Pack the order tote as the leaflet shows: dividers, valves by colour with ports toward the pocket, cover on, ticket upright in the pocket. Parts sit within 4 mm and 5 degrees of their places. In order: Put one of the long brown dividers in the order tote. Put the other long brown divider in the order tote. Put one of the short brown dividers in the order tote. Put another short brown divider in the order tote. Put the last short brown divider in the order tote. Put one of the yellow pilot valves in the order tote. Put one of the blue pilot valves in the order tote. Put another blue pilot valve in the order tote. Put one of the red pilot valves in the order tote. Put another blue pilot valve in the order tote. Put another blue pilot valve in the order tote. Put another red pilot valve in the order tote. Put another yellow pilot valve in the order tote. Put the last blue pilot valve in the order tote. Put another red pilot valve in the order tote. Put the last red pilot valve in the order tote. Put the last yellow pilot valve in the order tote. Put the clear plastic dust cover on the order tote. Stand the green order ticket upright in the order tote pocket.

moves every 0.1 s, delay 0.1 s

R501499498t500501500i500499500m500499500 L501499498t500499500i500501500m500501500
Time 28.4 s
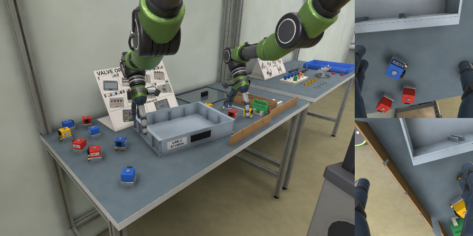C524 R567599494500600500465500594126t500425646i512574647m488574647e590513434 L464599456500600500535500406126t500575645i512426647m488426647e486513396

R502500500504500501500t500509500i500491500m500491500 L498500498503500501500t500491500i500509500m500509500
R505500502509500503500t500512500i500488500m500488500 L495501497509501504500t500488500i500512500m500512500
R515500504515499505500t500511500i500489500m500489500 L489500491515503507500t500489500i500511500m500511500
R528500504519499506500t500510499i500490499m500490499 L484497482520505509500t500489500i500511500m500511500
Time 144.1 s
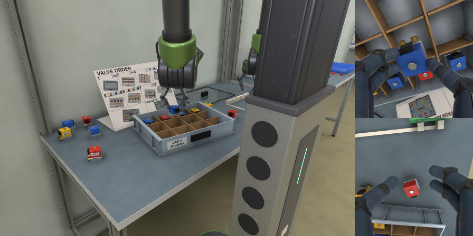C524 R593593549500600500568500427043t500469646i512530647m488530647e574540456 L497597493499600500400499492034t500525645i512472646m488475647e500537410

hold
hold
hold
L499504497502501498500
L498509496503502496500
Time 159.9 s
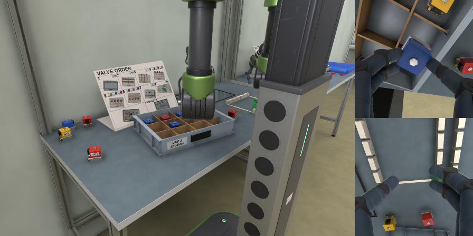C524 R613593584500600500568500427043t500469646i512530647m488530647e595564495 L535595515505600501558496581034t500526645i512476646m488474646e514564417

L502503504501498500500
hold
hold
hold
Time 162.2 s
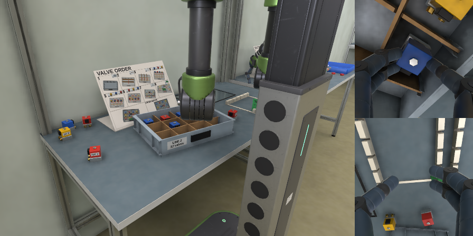C524 R613593584500600500568500427043t500469646i512530647m488530647e595564495 L536616516504600503555495583035t500527645i512476647m488473646e514563414

L500495499t500502500i500497500m500497500
L500486499t500502500
L502475499500501500500
L510463504500510501500i500497500
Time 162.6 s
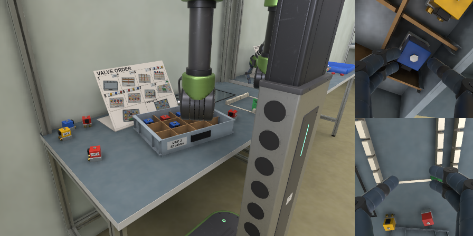C524 R613593584500600500568500427043t500469646i512530647m488530647e595564495 L536612516504600503555495583040t500529645i512473647m488471646e514563414

L521459510500521501500t500501500
L536470518500534502500t500501500
L547487524500543502500
L554500528499549502500t500501500
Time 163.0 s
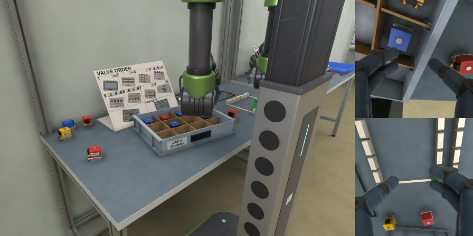C524 R613593584500600500568500427043t500469646i512530647m488530647e595564495 L546602521502600502580497560042t500530645i512471647m488470646e516563426

L555505528499550502500
L554506528499548501500
L551505525500543501500
L543504521500533500500
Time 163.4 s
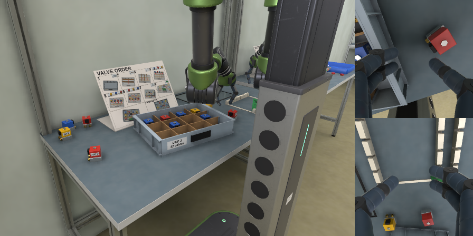C524 R613593584500600500568500427043t500469646i512530647m488530647e595564495 L565604531500600500600500507043t500530645i512470647m488470646e523559448

L532503514500522500500
L519501508500512500500
hold
hold
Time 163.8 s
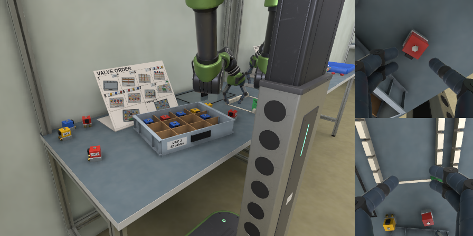C524 R613593584500600500568500427043t500469646i512530647m488530647e595564495 L573605536500600500599500487043t500530645i512470647m488470646e527556456

hold
hold
hold
L500506498500500499500t500506500i500495500m500495500
L500512497
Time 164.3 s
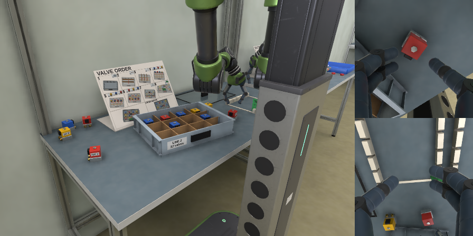C524 R613593584500600500568500427043t500469646i512530647m488530647e595564495 L573605536500600500599500487043t500530645i512470647m488470646e527556456

L500518497i500495500m500495500
L500521498500500500500
L500522498
L500522499
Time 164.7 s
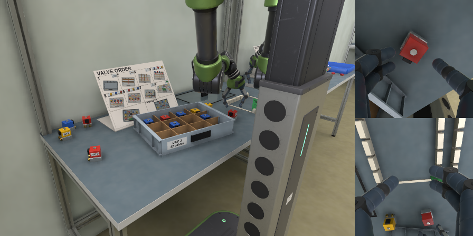C524 R613593584500600500568500427043t500469646i512530647m488530647e595564495 L573611535500600499599500487054t500536645i512466647m488465646e527556456

L500518499
L500514499
hold
L500503498
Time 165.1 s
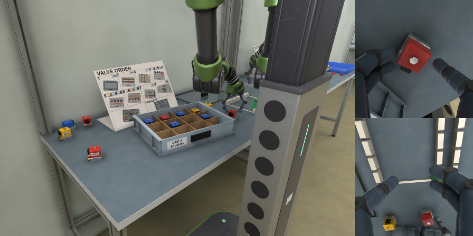C524 R613593584500600500568500427043t500469646i512530647m488530647e595564495 L573618535500600499599500486054t500536645i512465647m488465646e527556456

hold
hold
Lt500496500i500504500m500504500
Li500505500m500505500
Lt500495500i500505500
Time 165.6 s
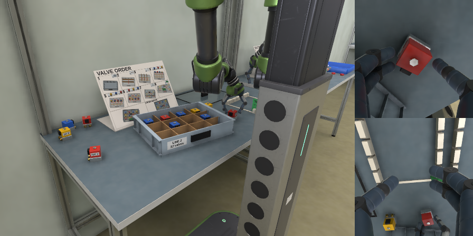C524 R613593584500600500568500427043t500469646i512530647m488530647e595564495 L573618535500600500599500487049t500534645i512468647m488467646e527556456

Lt500496500i500505500m500505500
Lt500496500i500505500m500505500
Lt500496500i500505500m500505500
Lt500496500i500505500m500499500
Lt500496500i500505500
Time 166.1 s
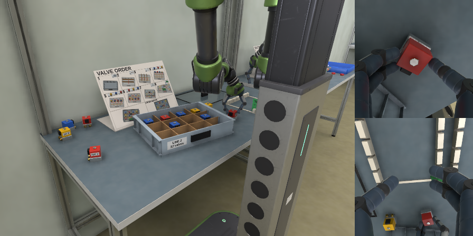C524 R613593584500600500568500427043t500469646i512530647m488530647e595564495 L573618535500600500599500487039t500529645i512474647m488472647e527556456

Lt500501500i500505500
Lt500497499i500503499m500504499
Lt500491498i500507498m500509499
hold
L500498499t500490497i500508497
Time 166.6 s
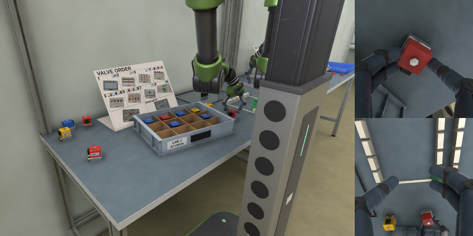C524 R613593584500600500568500427043t500469646i512530647m488530647e595564495 L573618535500600500599500487035t500527645i512476647m488474646e527556456

L500488499t500490497i500510497m500507498
L499475498500499500500t500488497i500511497m500508498
L494458496500495500500i500512497m500509498
L485448491500490500500
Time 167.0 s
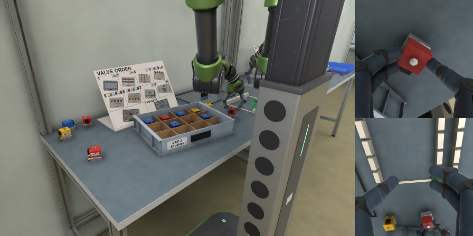C524 R613593584500600500568500427043t500469646i512530647m488530647e595564495 L573611535500600500599500488034t500526645i512476647m488474646e527556455

L469454482500482500500t500487496i500513496m500510497
L454469473500475500500t500485495i500514495m500511497
L444482468500469500500t500484495
L440487466499466500500
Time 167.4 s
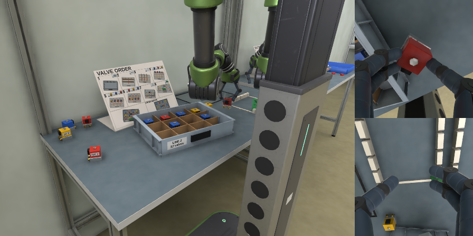C524 R613593584500600500568500427043t500469646i512530647m488530647e595564495 L559599528501600500599499514033t500526645i512476646m488475646e520561443

L439489466499463501500i500515496
L439490466499463501500
L440491466500463501500
L440491466500465501500
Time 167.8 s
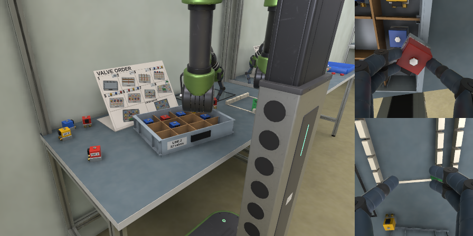C524 R613593584500600500568500427043t500469646i512530647m488530647e595564495 L538595517501600500584499555033t500526645i512476647m488475646e515564425

L442493467500469501500
L447497470500473501500
L459505478500480501500
L474512485500486501500
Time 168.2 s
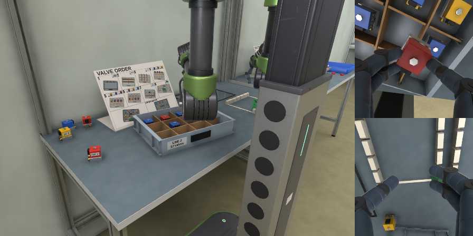C524 R613593584500600500568500427043t500469646i512530647m488530647e595564495 L520594507501600500561499580033t500526645i512476647m488475646e516563410

L487512493
L495507496
L498502499500499501500
hold
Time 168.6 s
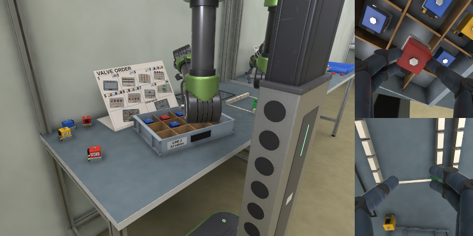C524 R613593584500600500568500427043t500469646i512530647m488530647e595564495 L516597505501600500555500583033t500526645i512476647m488475646e516563408

L500499499
hold
L501501498500500501500
L503506497500500502500
L503513497
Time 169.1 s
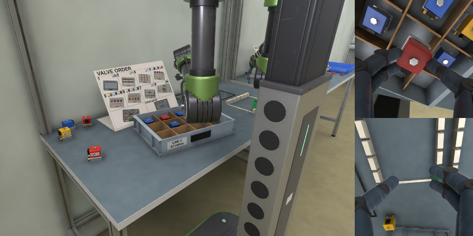C524 R613593584500600500568500427043t500469646i512530647m488530647e595564495 L517598505499600500555501583033t500526645i512476647m488475646e516563407

L502520497500500502500
L501525498
L501527499
L500527499
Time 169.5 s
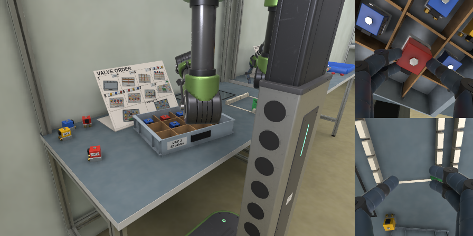C524 R613593584500600500568500427043t500469646i512530647m488530647e595564495 L517606505498600499555502583033t500526645i512476647m488475646e516562405

L500527499
L500524499
L500519499
L500513499
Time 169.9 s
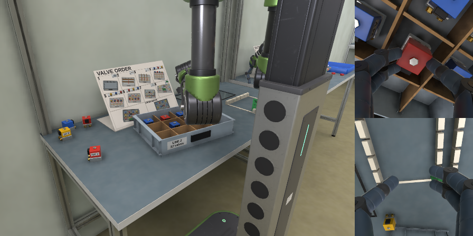C524 R613593584500600500568500427043t500469646i512530647m488530647e595564495 L517614505498600499555502583033t500526645i512476647m488475646e516562404

L500509499
hold
hold
hold
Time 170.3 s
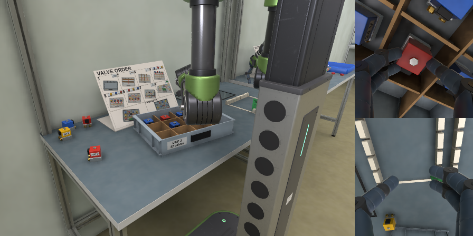C524 R613593584500600500568500427043t500469646i512530647m488530647e595564495 L517617505498600500555502583034t500526645i512476647m488474646e516562404

Lt500489497i500511497m500508498
Lt500496499i500504499m500503499
L500498499t500501500i500499500m500499500
L500496498t500502500i500498500m500498500
L499486498t500503500i500497500m500497500
L495474498500499500500
L479467495500496500500i500498500
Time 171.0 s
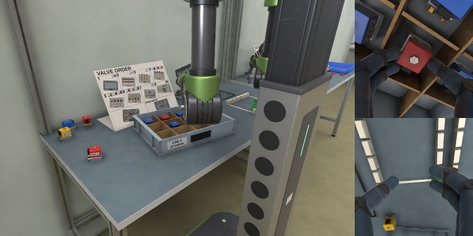C524 R613593584500600500568500427043t500469646i512530647m488530647e595564495 L517614505498600500555501583039t500529645i512473647m488472646e516562404

L460468492500493500500i500498500
L442479488500491500500
L432489487500490500500
L427497486500489500500
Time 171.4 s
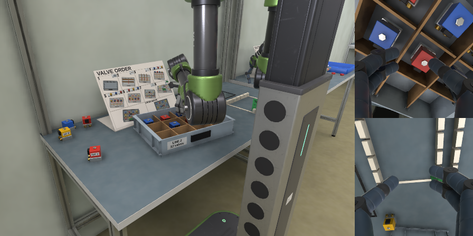C524 R613593584500600500568500427043t500469646i512530647m488530647e595564495 L503605502498600500548501588042t500530645i512471647m488471646e520562405

L426500486500488500500t500501501
L425501485500487500500
L426501485500486500500
L425500485500485501500
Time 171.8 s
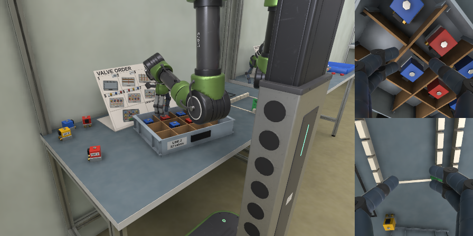C524 R613593584500600500568500427043t500469646i512530647m488530647e595564495 L477605498499600500535500594043t500531646i512471647m488471646e520563413

L426500485499485501500
L425500485499485501500
L425500486499485501500
L425500486500485501500
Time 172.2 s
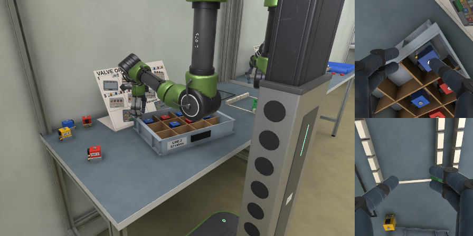C524 R613593584500600500568500427043t500469646i512530647m488530647e595564495 L452605493500600500518500598043t500531646i512471647m488471646e512564422

L425500486500485501500
L426499485500485500500
L426499485500486500500
L426499485500486500500
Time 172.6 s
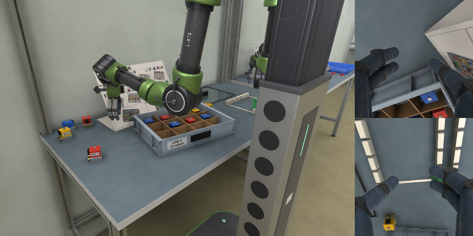C524 R613593584500600500568500427043t500469646i512530647m488530647e595564495 L426605489500600500500500600043t500531646i512471647m488471646e498562430

L426500486500487501500
L426500486500487501500
L427499486500488501500
L430499486500489501500
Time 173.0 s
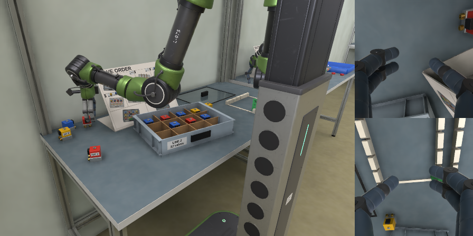C524 R613593584500600500568500427043t500469646i512530647m488530647e595564495 L400605485501600500484500599043t500531646i512471647m488471646e480556435

L436499487500491501500
L448499490500493501500
L462498492500495501500
L478498495
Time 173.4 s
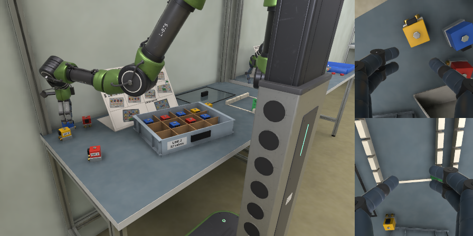C524 R613593584500600500568500427043t500469646i512530647m488530647e595564495 L379605481501600500474500597043t500531646i512471647m488471646e464547437

hold
hold
L501499500
hold
